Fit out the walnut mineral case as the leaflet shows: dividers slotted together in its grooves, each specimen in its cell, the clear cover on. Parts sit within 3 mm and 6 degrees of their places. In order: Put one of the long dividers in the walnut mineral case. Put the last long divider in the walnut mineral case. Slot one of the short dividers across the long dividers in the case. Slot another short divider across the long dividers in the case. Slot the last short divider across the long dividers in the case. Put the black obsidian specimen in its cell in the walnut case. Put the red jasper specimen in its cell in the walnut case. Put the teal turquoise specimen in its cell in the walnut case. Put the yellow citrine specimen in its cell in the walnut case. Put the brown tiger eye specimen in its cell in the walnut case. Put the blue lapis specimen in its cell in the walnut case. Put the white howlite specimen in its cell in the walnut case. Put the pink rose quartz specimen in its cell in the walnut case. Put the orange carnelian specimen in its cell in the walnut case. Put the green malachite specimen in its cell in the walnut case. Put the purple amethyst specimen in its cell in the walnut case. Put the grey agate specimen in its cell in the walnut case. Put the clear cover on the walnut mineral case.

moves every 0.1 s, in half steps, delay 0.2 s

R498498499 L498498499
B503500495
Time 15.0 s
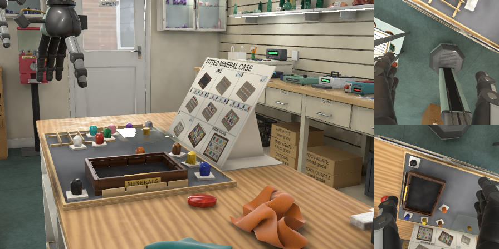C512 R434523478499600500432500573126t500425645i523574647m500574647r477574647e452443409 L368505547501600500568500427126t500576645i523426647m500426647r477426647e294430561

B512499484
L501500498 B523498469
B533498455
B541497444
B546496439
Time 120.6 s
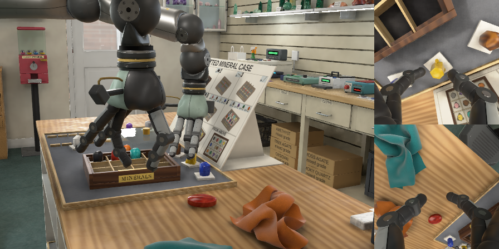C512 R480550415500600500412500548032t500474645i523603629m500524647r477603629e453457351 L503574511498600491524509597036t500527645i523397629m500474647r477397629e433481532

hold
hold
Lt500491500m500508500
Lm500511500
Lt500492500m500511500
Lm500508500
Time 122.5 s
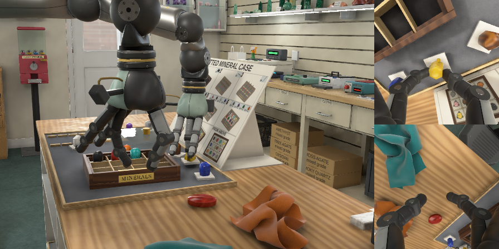C512 R480550415500600500412500548032t500474645i523603629m500524647r477603629e453457351 L503570511498600491524509597015t500517645i523397629m500484648r477397629e433476535

L420456496498518499500m500510495e468450574
L415476495500520500500t500497499m500511495e470470562
L421494495499518502500t500493498m500511496
L441516495499514502500
L464528498499508502500
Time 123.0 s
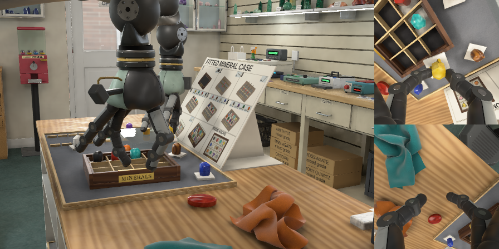C512 R480550415500600500412500548032t500474645i523603629m500524647r477603629e453457351 L483558510498600491540509591017t500522646i523397629m500487645r477397629e424464555

L483530499499504502500
L493522500
L497510500
L496502502
hold
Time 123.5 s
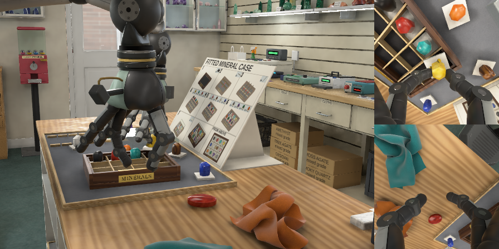C512 R480550415500600500412500548032t500474645i523603629m500524647r477603629e453457351 L478564510497600491544509590016t500522646i523397629m500487646r477397629e423468558

hold
hold
hold
L499498502
L500498500
hold
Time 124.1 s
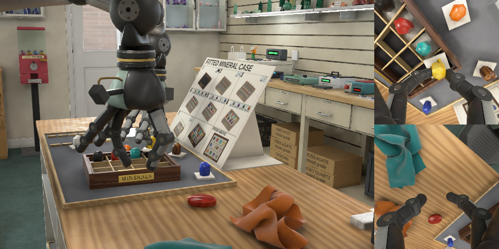C512 R480550415500600500412500548032t500474645i523603629m500524647r477603629e453457351 L479564510497600491544510590016t500522646i523397629m500487646r477397629e423468558

hold
hold
L496498502501492498500
L497498500504482498500
L497498500507468498500
L498498499508460496500
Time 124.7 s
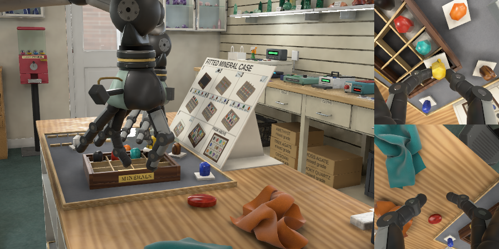C512 R480550415500600500412500548032t500474645i523603629m500524647r477603629e453457351 L479564510498600492540509591016t500522646i523397629m500487646r477397629e423468558

L497498500507466498500e505494491
L497498500504478498500e505478484
L499498502501488498500
hold
hold
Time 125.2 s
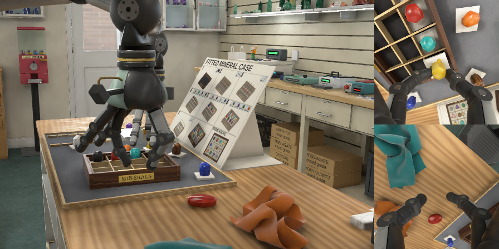C512 R480550415500600500412500548032t500474645i523603629m500524647r477603629e453457351 L479564509501600497513503599016t500521646i523397629m500487646r477397629e424466556

hold
hold
L497502500
L497506500
L496510502
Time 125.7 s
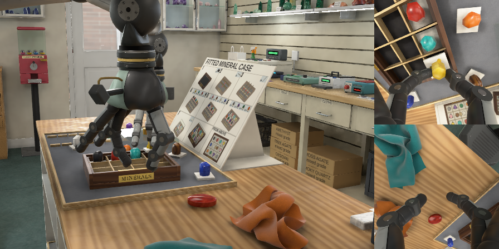C512 R480550415500600500412500548032t500474645i523603629m500524647r477603629e453457351 L479565510501600497512503599016t500521646i523397629m500487646r477397629e424466556

L496512502
L496516502
L497520500
L496520502t500495499m500500501
L495518506t500493499m500502502
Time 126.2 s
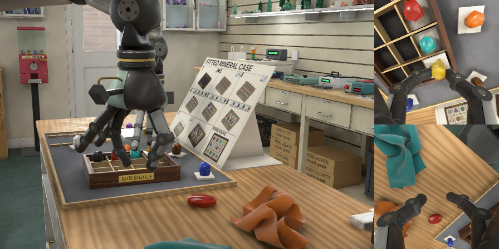C512 R480550415500600500412500548032t500474645i523603629m500524647r477603629e453457351 L479568509502600497513503599016t500520645i523397629m500486646r477397629e424469556

L496510505t500492499m500504501
Lt500491499m500509499
Lt500493498m500514495
Lt500495498m500515495
hold
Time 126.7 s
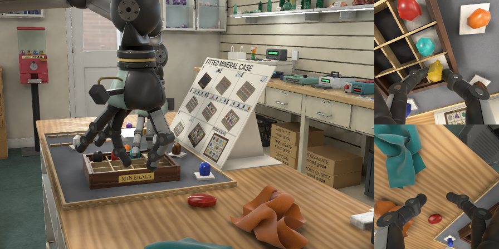C512 R480550415500600500412500548032t500474645i523603629m500524647r477603629e453457351 L479571510501600497512503599017t500516646i523397629m500482650r477397629e424470556

L496500502
hold
L495500504
hold
hold
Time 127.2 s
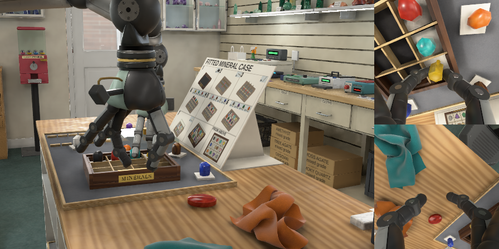C512 R480550415500600500412500548032t500474645i523603629m500524647r477603629e453457351 L479571510501600497512503599016t500517646i523397629m500483649r477397629e424470556

L496498502t500500499m500510497
Lt500500499m500504499
Lt500499500m500499500
Lt500500501
Lt500501500m500499500
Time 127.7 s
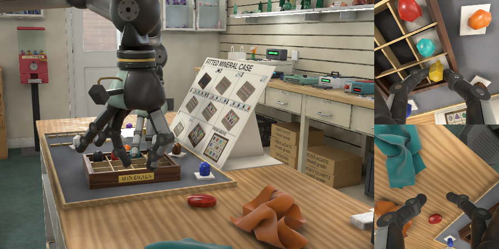C512 R480550415500600500412500548032t500474645i523603629m500524647r477603629e453457351 L479571510501600497512503599018t500518645i523397629m500482649r477397629e424470556

L497496500t500502500m500499500
L496484502t500505500m500497500
L499470504500498500500t500508500m500493499
L508460516498492499500t500509500m500493498
L518456532497482500500t500505499m500496498
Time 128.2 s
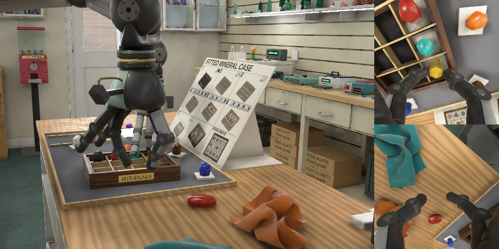C512 R480550415500600500412500548032t500474645i523603629m500524647r477603629e453457351 L479568510501600497512503599025t500522646i523397629m500479649r477397629e424469557

L530470553496472502500t500501499m500499498
L539490568494464501500m500501499
L541504574494460501500t500499500
L539508570494464501500
L528510552496472499500
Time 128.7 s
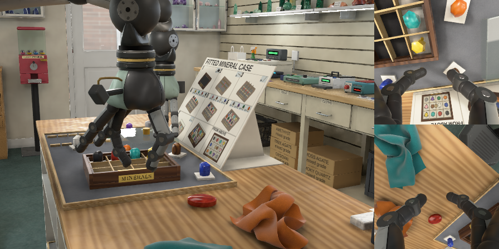C512 R480550415500600500412500548032t500474645i523603629m500524647r477603629e453457351 L489563527501600492481508598032t500526645i523397629m500476647r477397629e422469560

L516510532498482499500
hold
L499500504
L497498500500500497500
hold
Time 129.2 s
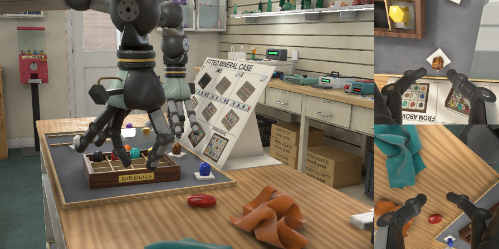C512 R480550415500600500412500548032t500474645i523603629m500524647r477603629e453457350 L493565533502600491470509595032t500525645i523397629m500476647r477397629e422472560

hold
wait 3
L497496500
hold
hold
hold
